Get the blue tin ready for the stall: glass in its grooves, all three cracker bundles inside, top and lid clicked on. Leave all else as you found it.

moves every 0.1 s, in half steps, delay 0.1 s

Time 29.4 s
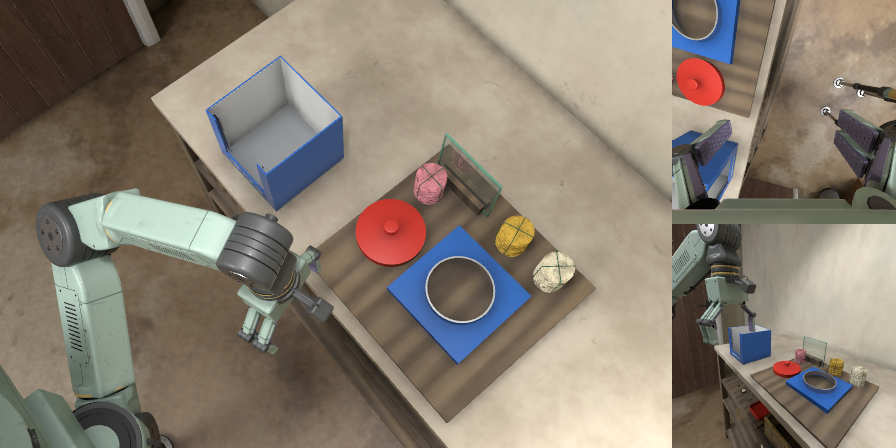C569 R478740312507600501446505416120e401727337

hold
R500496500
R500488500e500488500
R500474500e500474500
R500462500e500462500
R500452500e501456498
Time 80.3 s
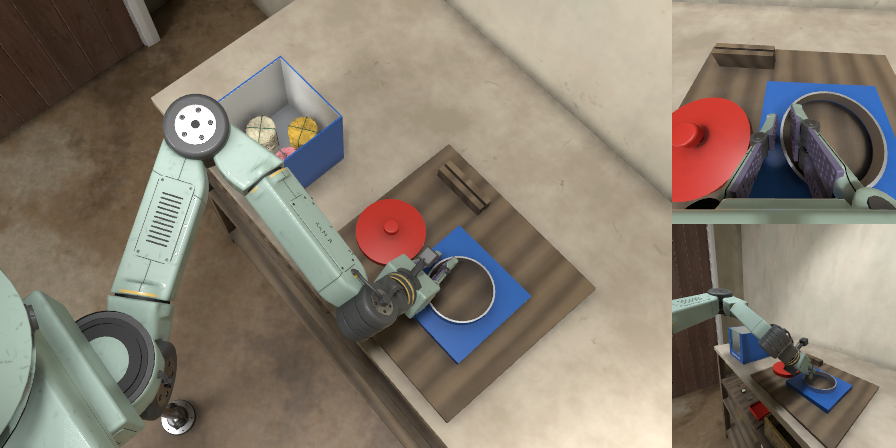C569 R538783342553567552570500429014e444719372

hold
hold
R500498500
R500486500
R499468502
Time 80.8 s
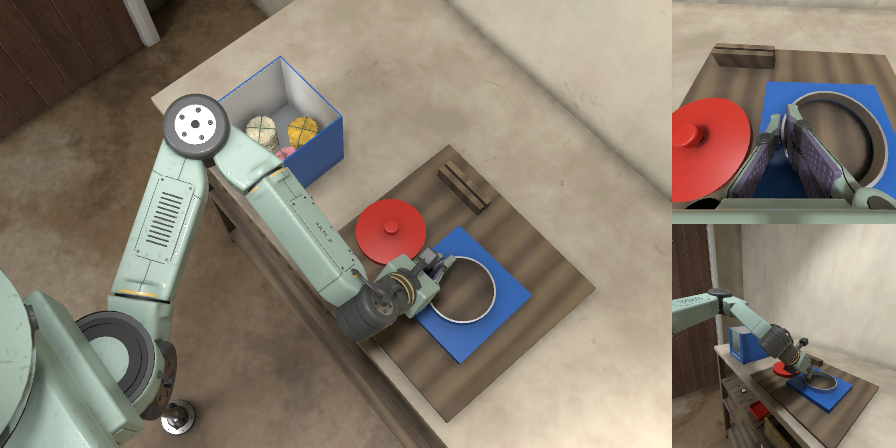C569 R538783342553567552570500428006e444719372

R494444504e478462495
R485424508
R468420519
R451422534e415500513
R435436543e398518515
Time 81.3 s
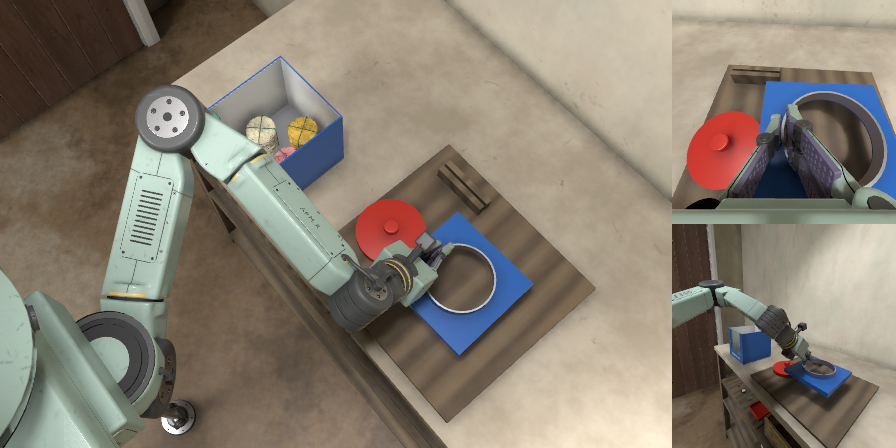C569 R536770343553567552570500428006e435710371

R427450550
R422456552501498498500
R422458552
R421458554
R422458552
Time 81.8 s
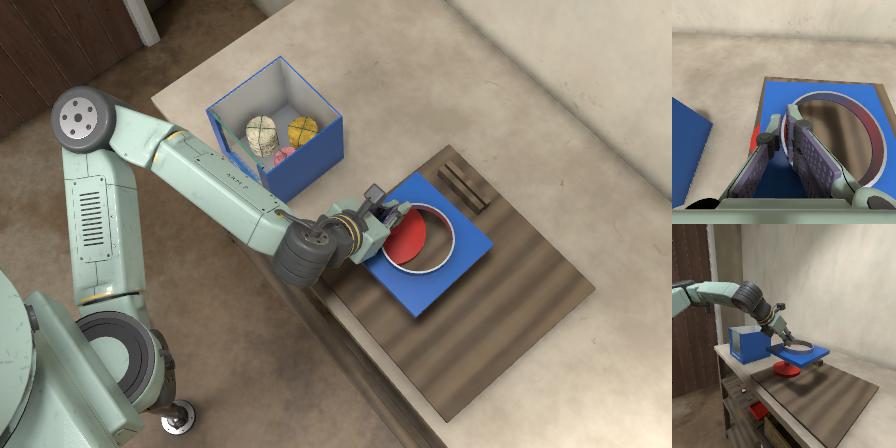C569 R517755355554566552570500429006e405712371

R419460553
R419462553498500499500e384514450
R420466556e390512442
R418468555
R418472555
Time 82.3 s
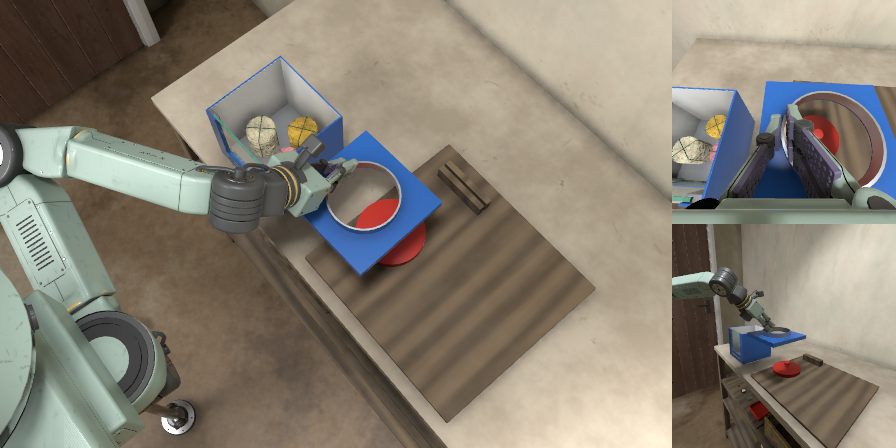C569 R494743371554566552570499428006e374717360

R415476557501498498500
R415482556
R413488557
R412494558498498499500
R415504557
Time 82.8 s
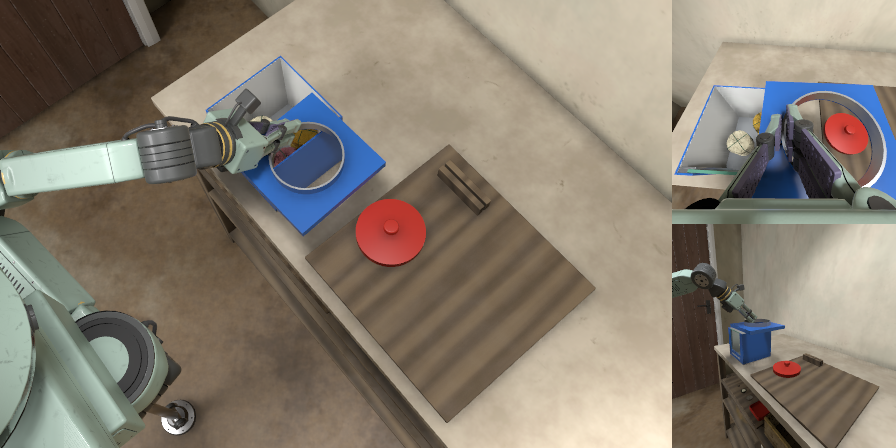C569 R471737385555566552570499429006e353729344

R419512553
R426518548
R443520536
R466516523
R486508511
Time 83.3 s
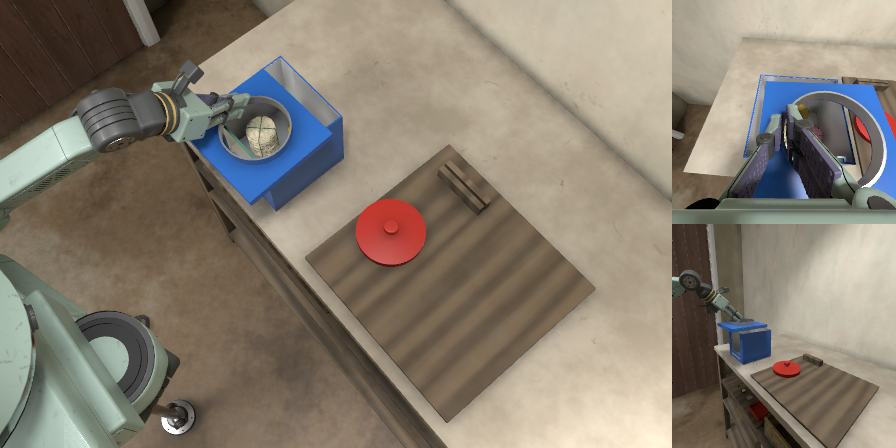C569 R452740398555566552570498429006e344742333

hold
hold
R500500500
R501500503
R509500513
R519500525499502502500
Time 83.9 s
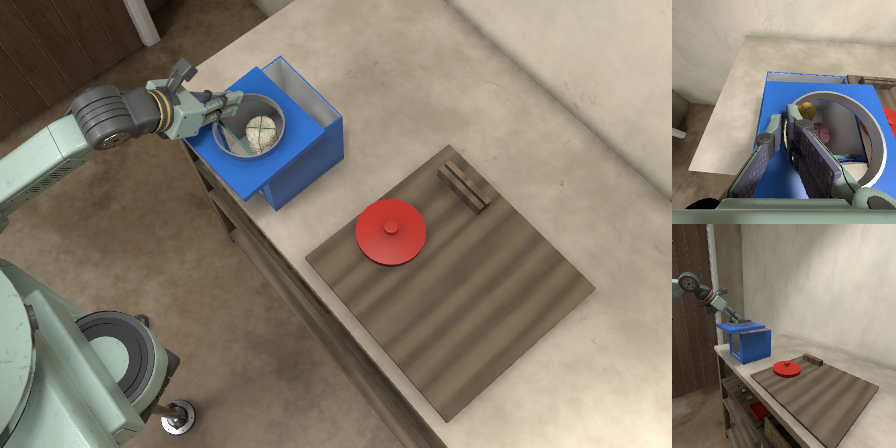C569 R449742400554566552571498429006e344743332

R527500536
R528500541499502502500
R528502541499502502500
R527506536501502503500
R518512523
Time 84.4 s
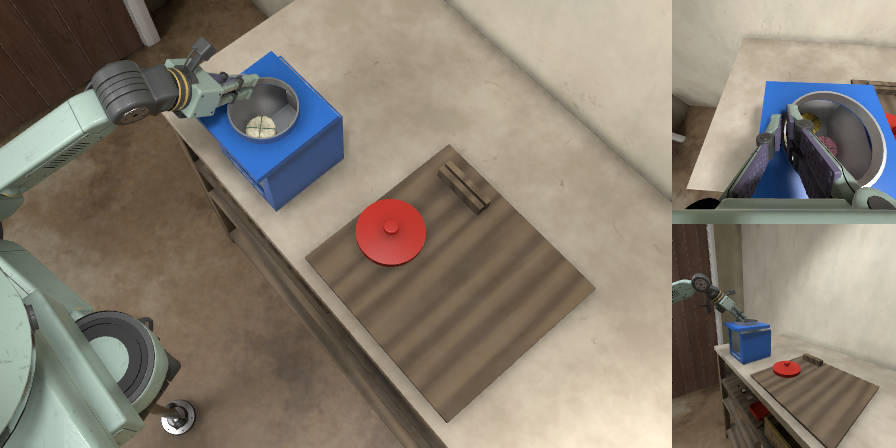C569 R455742409554568550569498428006e350740341

R508518511
R501518503
R500516500
R498514499
R498512499
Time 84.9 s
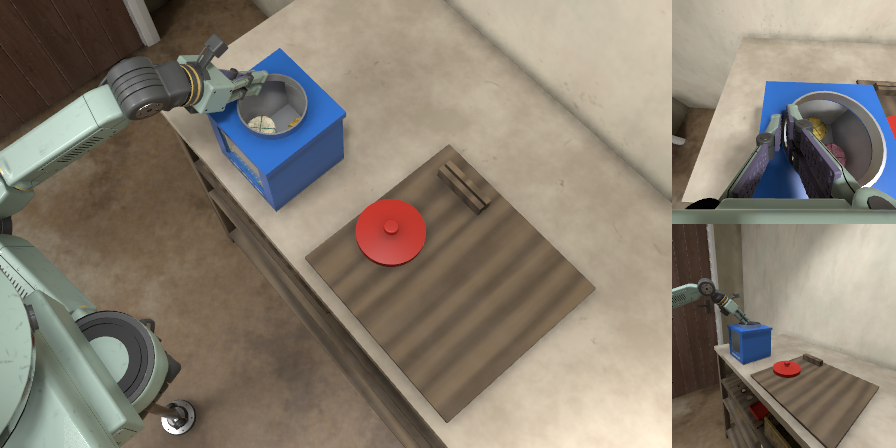C569 R458746413554568551569500428006e352742343

hold
hold
hold
R500500500500502500512
hold
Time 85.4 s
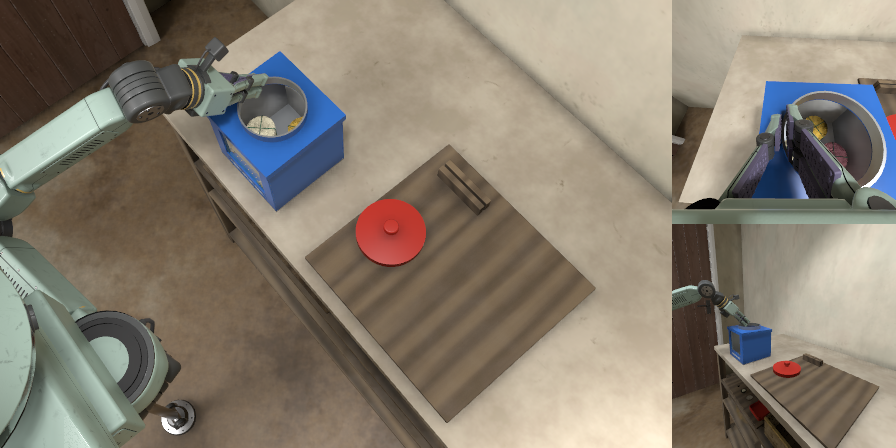C569 R457748413554568550569500427006e351743343

hold
hold
hold
hold
R500490500500500500511
R500472500
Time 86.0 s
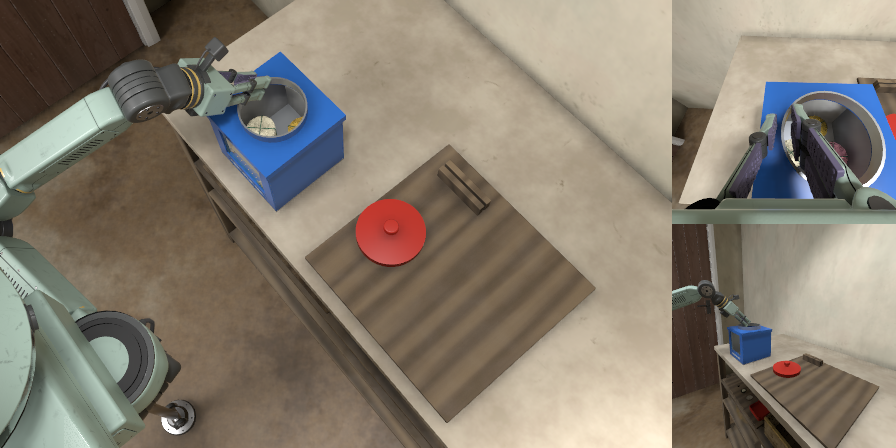C569 R457748413554568550568500427018e351743342

R504464497498500499522
R506468492
R510478489498498499522
R512488486498498499500
R513494484498500499522
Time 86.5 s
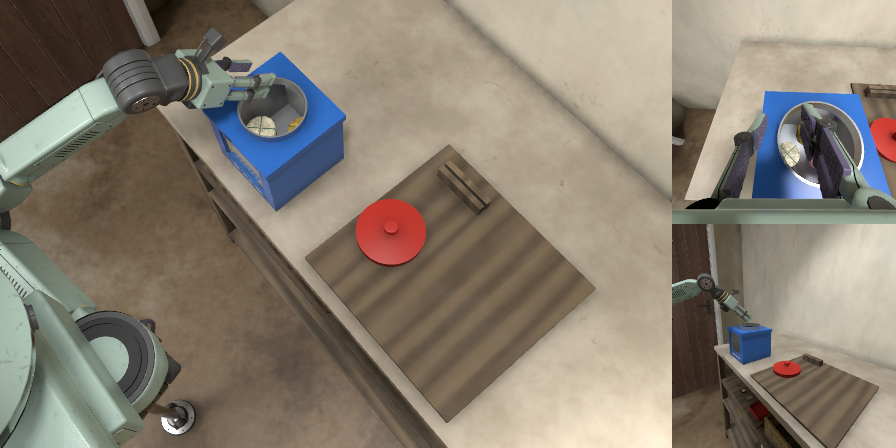C569 R458741412554568550568499427043e352738344

R515500483496500498500
R516502481496498498519
R516504481497498496500
R516504481497500496522
R516504481496500498500
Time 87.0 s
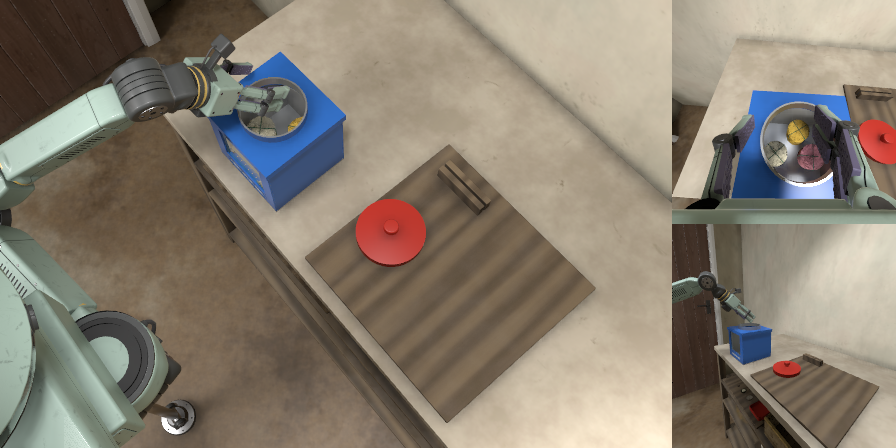C569 R463740407555568549570495428078e353737345

R515508483496498498518
R516516486
R514524489498500499500
R508524497498500499500
R504520502
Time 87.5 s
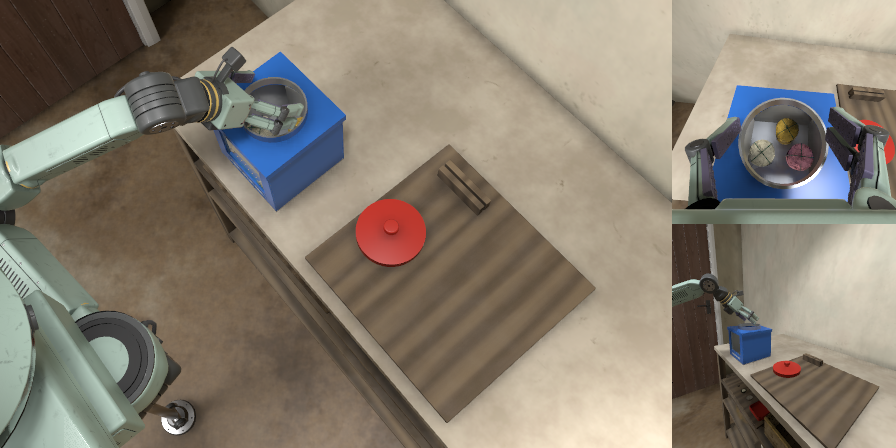C569 R467744403555568548570493429104e354738346

R501518503
R502520501
R504524502
R504526502
hold
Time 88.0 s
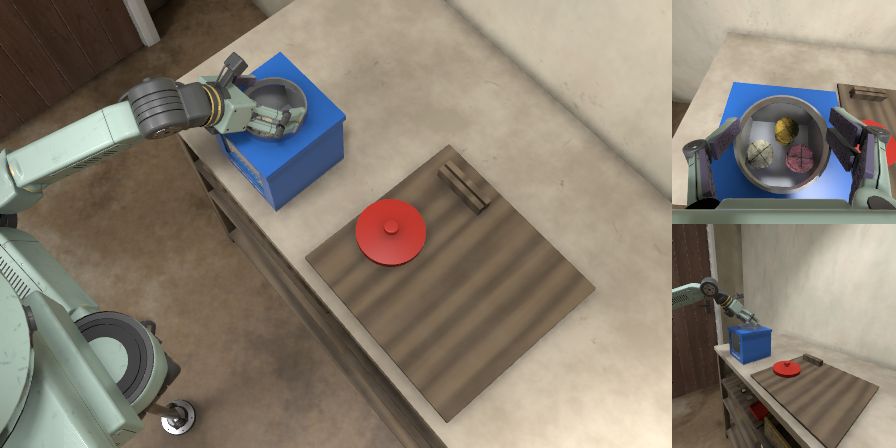C569 R467746403556567548570492429106e354740346

hold
R500502500
R497478496496500503510
R497444487499500502504
R499418475502498501500
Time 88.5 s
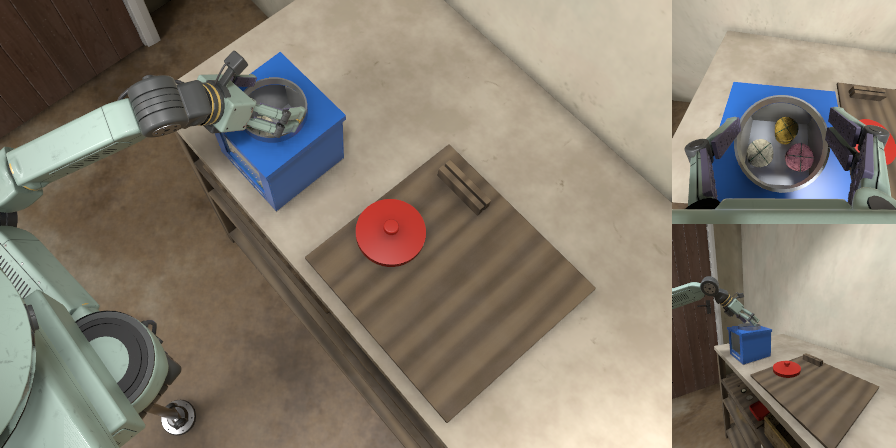C569 R467746403556568547570492429105e354738346

R516436463502494501495
R537468454501490503489
R558500444502486505500
R569522436504482506489
R570536433504482506500
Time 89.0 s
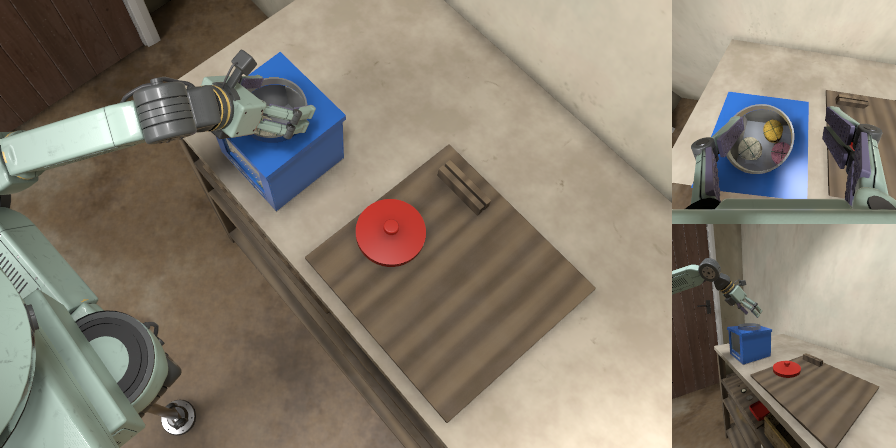C569 R474733392551569552575494434098e359723350

R569542434500484504487
R569548434494492499500
R569550436489498495487e567480536
R565554439491502491500
R565558439491502491487
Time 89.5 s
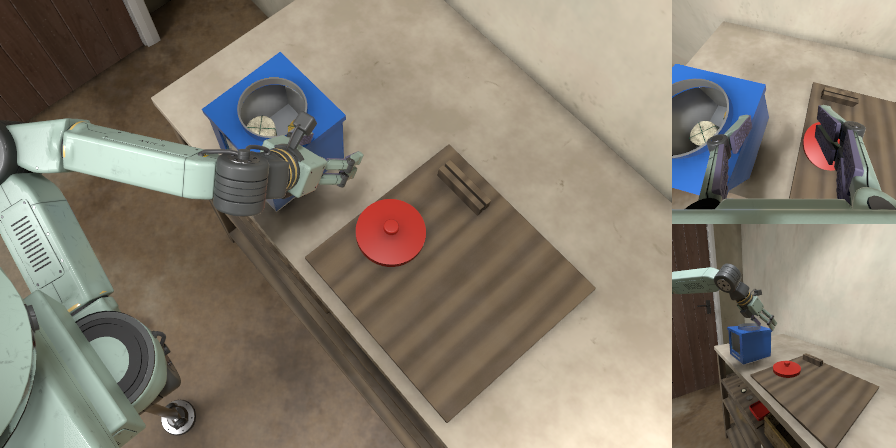C569 R493744375544571555582494443079e378710360

R561562441495496493500
R560564443498490499489
R557564446506482505500e651496539
R550558451510476512494e673510530
R537546463510476512500
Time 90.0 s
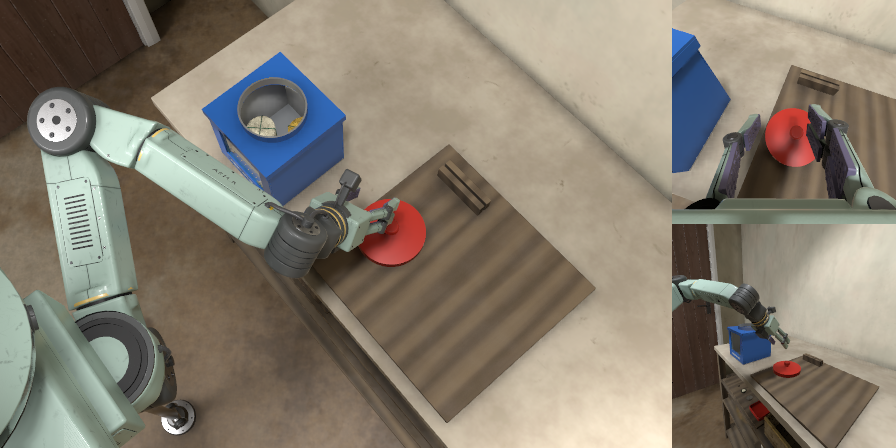C569 R508759361543571556584490447060e407709370

R526532475509480509500
R512514490506488505500
hold
hold
hold
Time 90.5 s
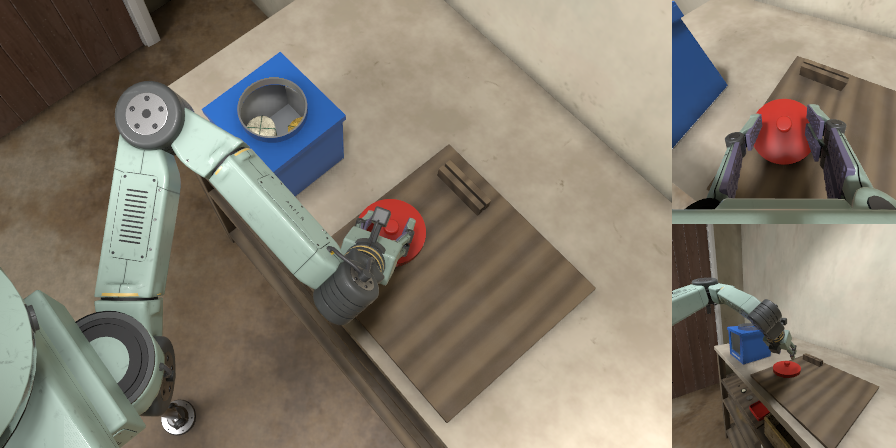C569 R515768354528569567592500462057e431709371

R503520504500502500495
R506538510500502500485
R509546513
R508540515500500500486
R505532512
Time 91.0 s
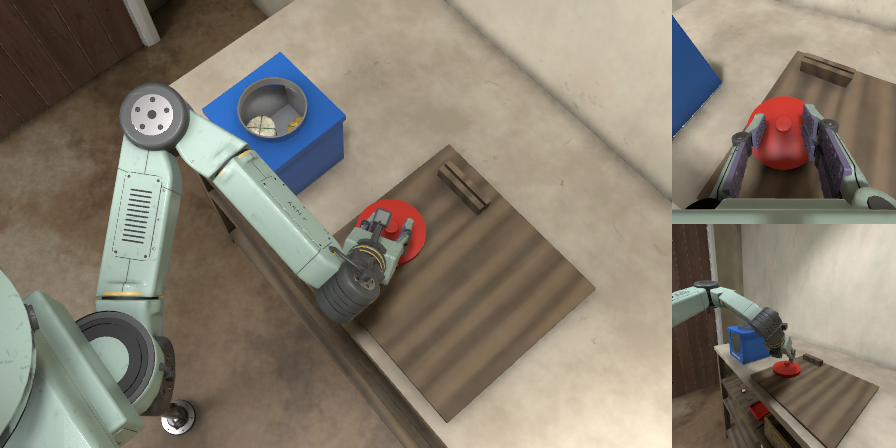C569 R516773356528569567592500461047e432712372

R504522509
R502512505
hold
R498502499
R500500500500500500482
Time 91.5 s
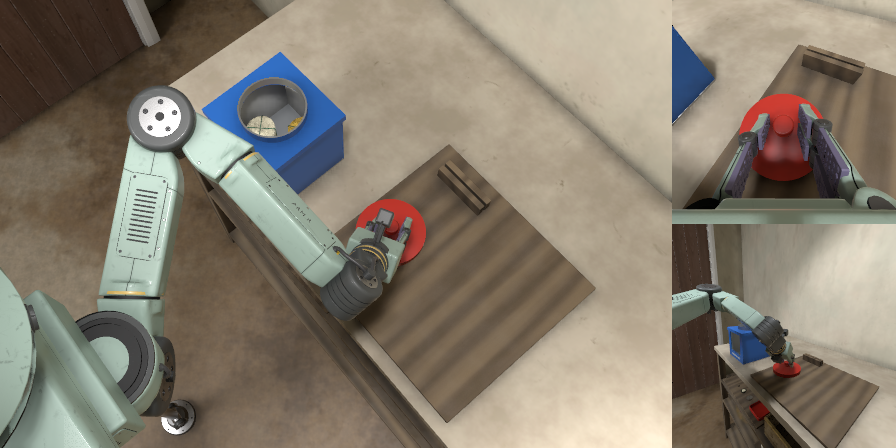C569 R517780358528569567592500461036e433715373

R500500500
hold
hold
hold
hold
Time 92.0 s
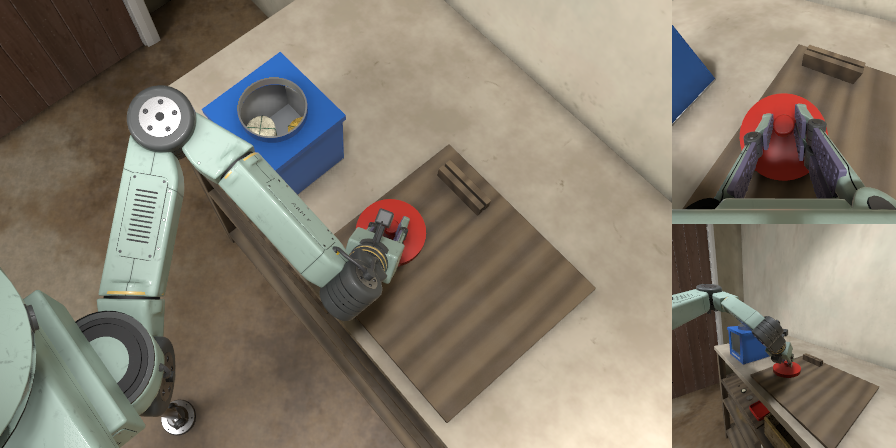C569 R517780358528569567592500461027e433715373

R500498500
R500482500
R499460502
R495434504
R489414508
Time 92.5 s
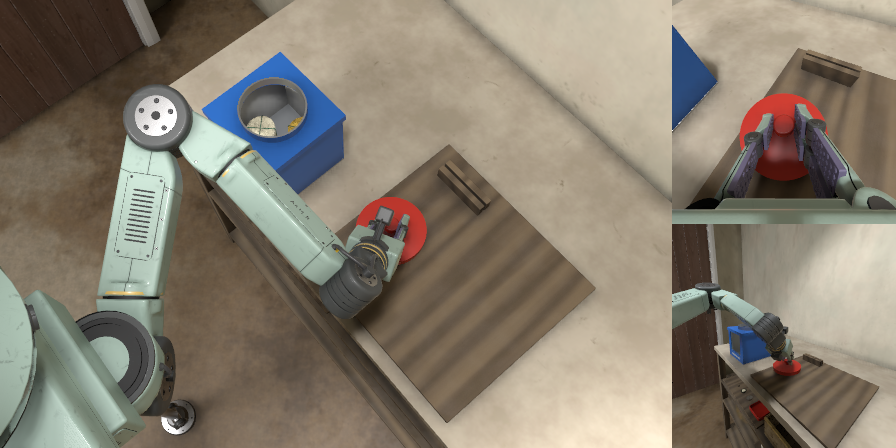C569 R517776358528569567592500461026e431713373

R480404517
R471404526
R463408533
R457412536
R447418542502498501500
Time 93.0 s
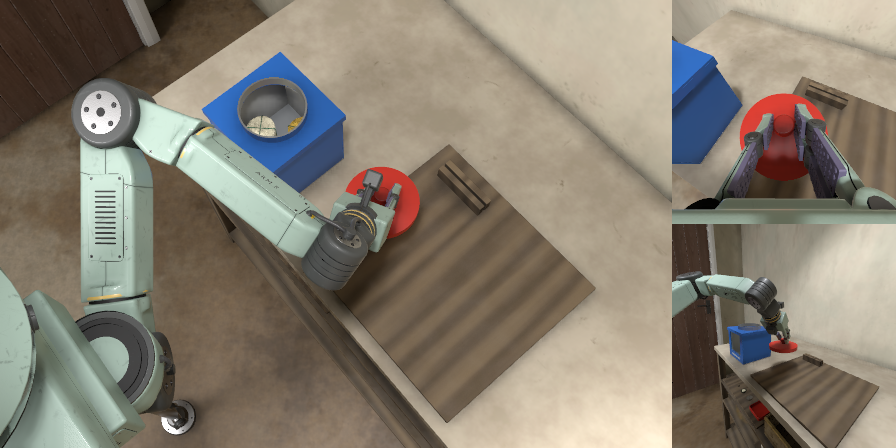C569 R511752363528569566592500461026e417703370

R441430549
R436440555500498500500
R430452558500498500500
R425466563
R422476566
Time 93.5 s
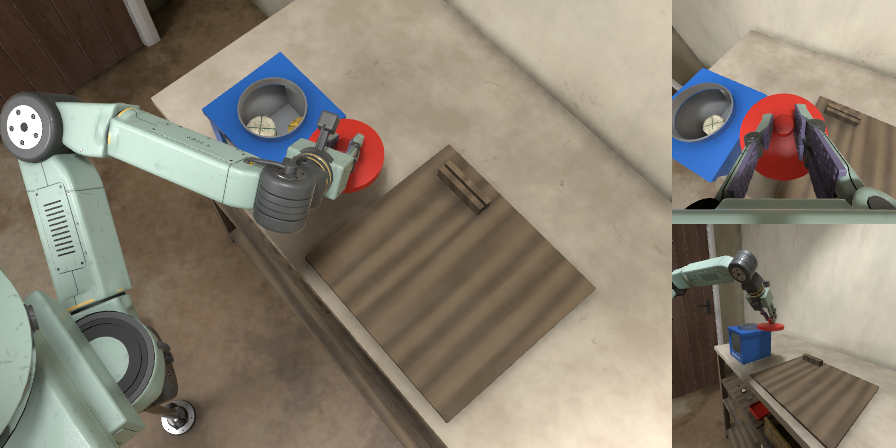C569 R495734376528569567592500462026e393704365

R422490566500498500500
R419502566
R423510562
R431516557502498501500
R450516542
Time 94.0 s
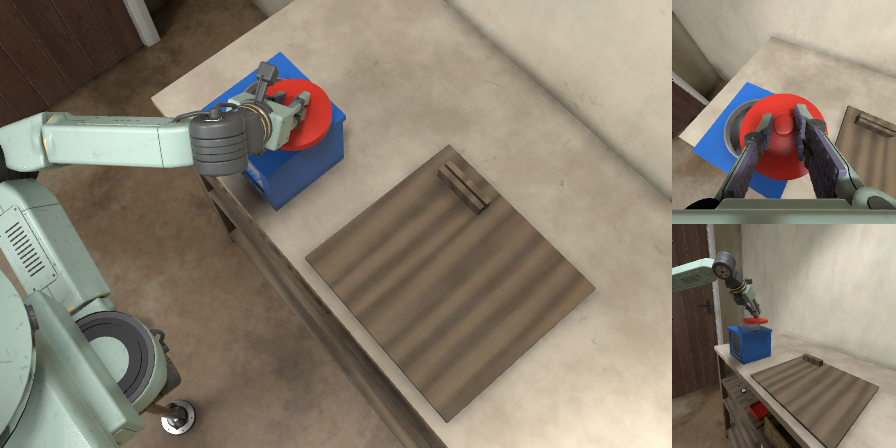C569 R474731393527569567593500462026e370715357

R469510525
R486504511
R495502504
hold
hold
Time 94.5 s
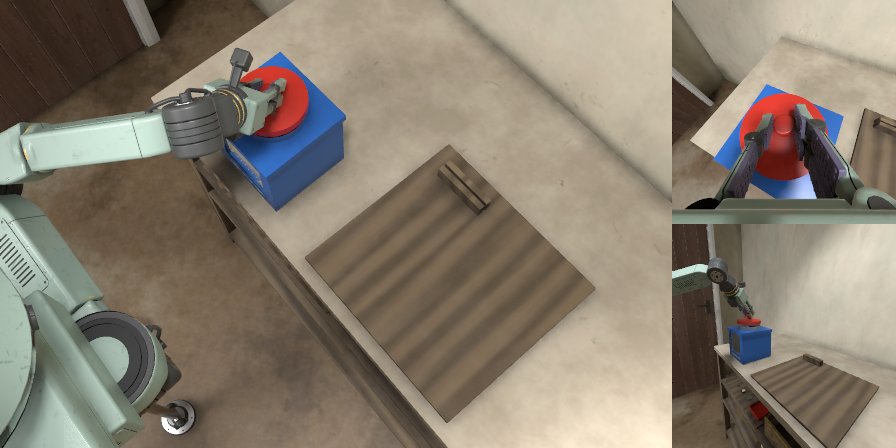C569 R466734400527569567593500463026e364721353

R501510498
R501520498
R500522500
R500518500
R500518500
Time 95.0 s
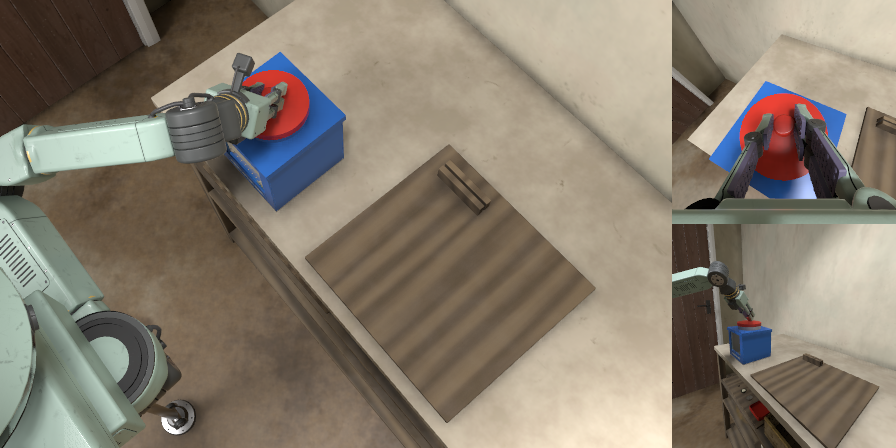C569 R466737400526569568593501463026e363722353

R502516501
R501514503
R502514501
R501520503
R503524504
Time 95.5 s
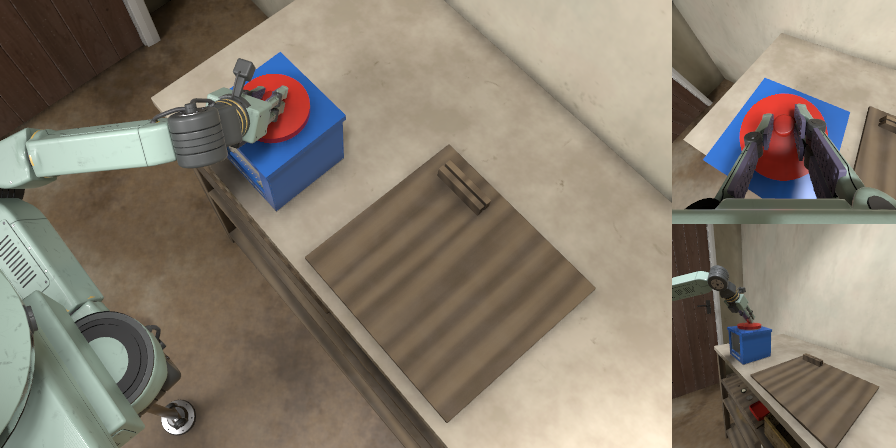C569 R466740400527568568593500463026e363724353

hold
hold
R504514502
R502506501
R503500499
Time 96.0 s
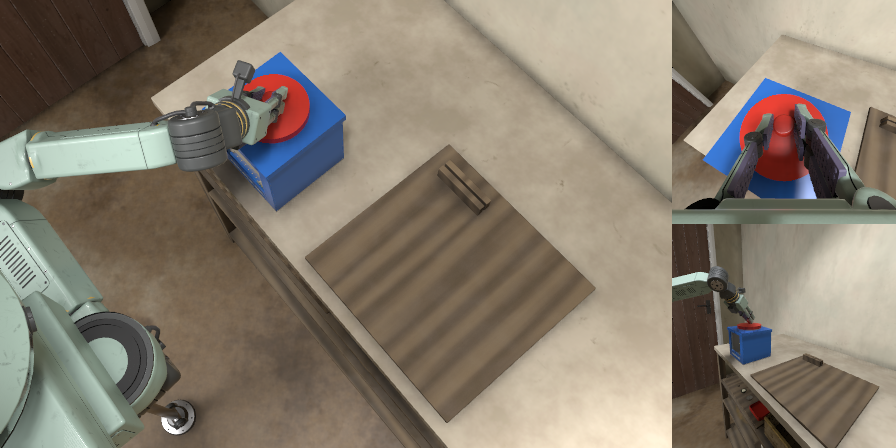C569 R466740400527567569593500463027e363724353

R501496498
R501494498
hold
hold
hold
R501496498
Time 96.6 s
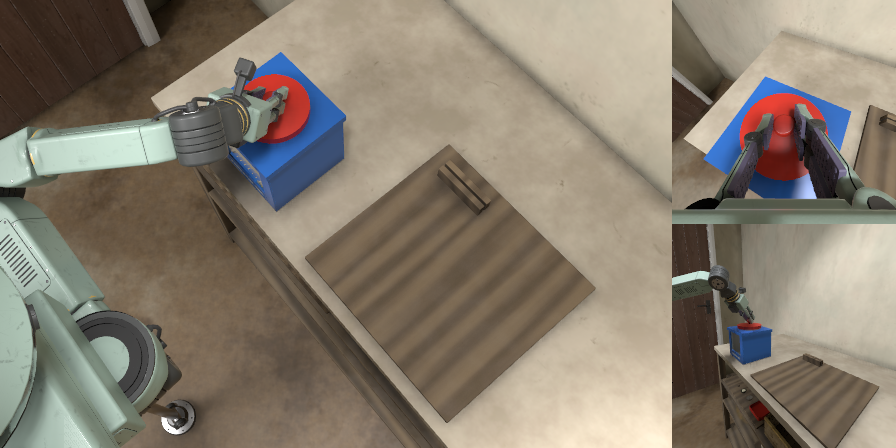C569 R466740400526569567593501463027e363724353

R501498498502500501518
hold
R498502499
hold
hold
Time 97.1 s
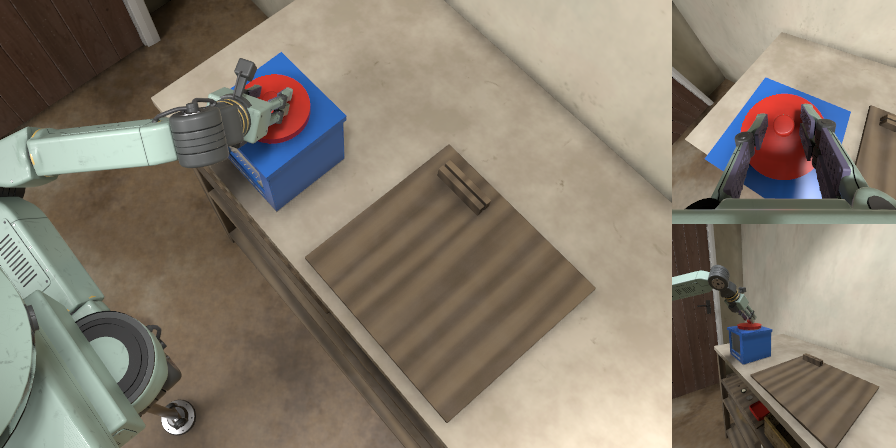C569 R466740400526569568593501463042e363723353

hold
R499498497500500500508
R497482489
R492462480500500500519
R487448464
R479444449500500500517
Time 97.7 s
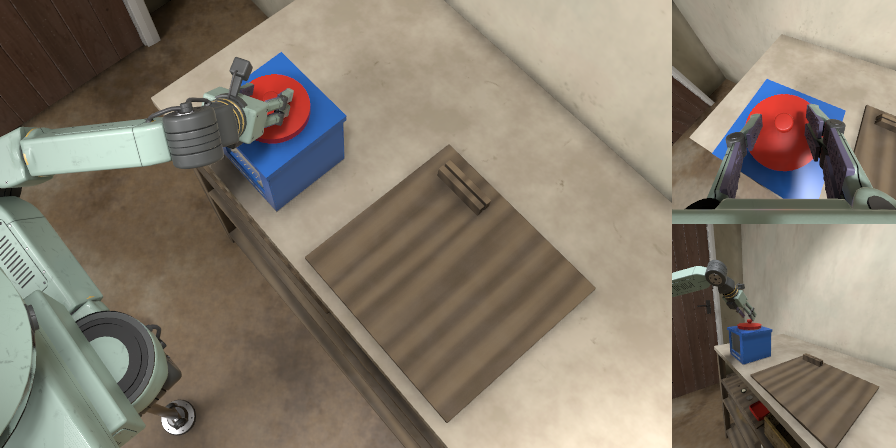C569 R465736398526569568593501463056e363721353

R474450433
R469458424498500499510
R471468429
R476476441499500502505
R482486460
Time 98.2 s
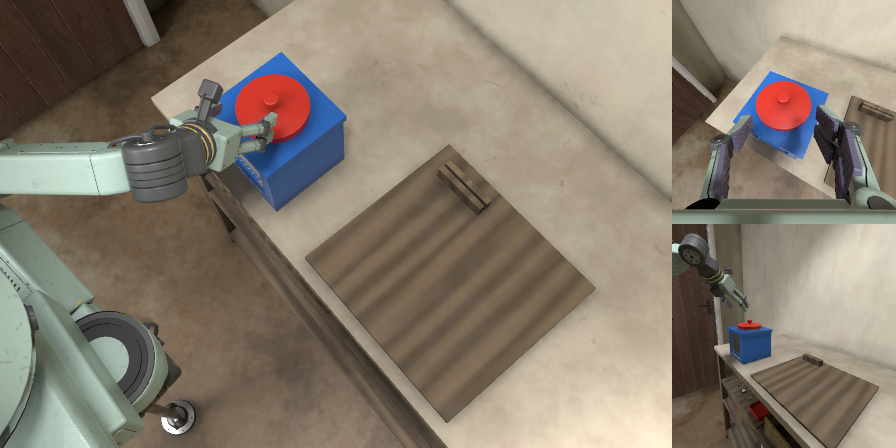C569 R458724380527569568593500463078e358715346

R489492477
hold
R499500497
hold
hold
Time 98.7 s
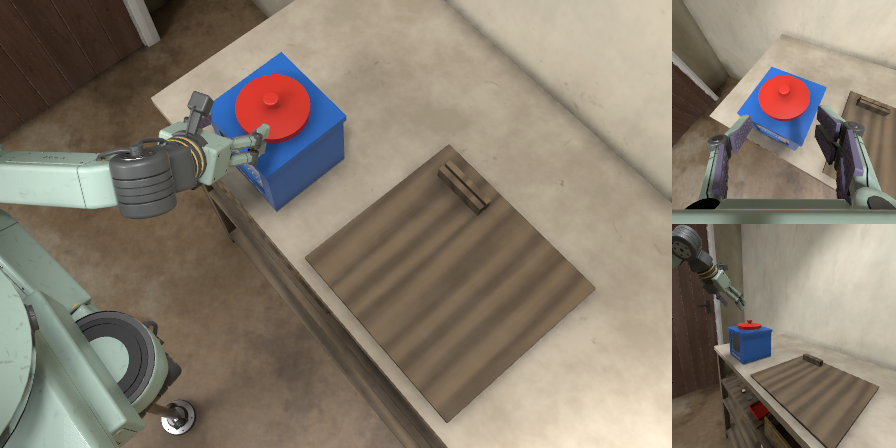C569 R456721374526569568593501463081e357714344

hold
hold
hold
hold
hold
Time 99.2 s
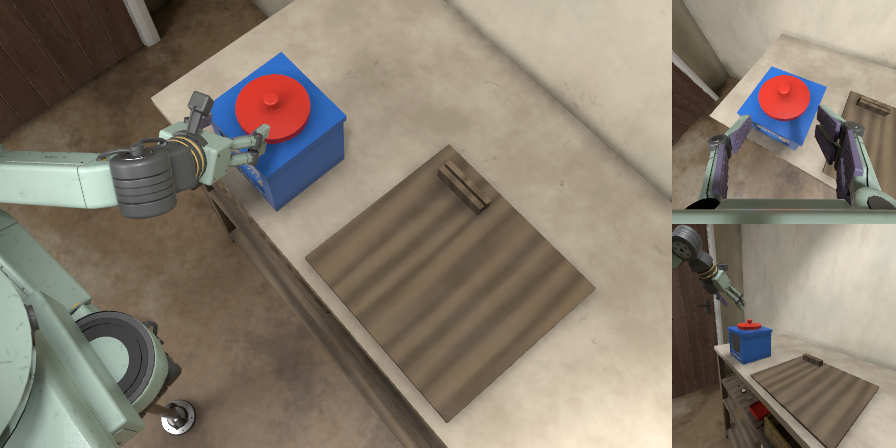C569 R456721374526569567593501463081e357714344

done
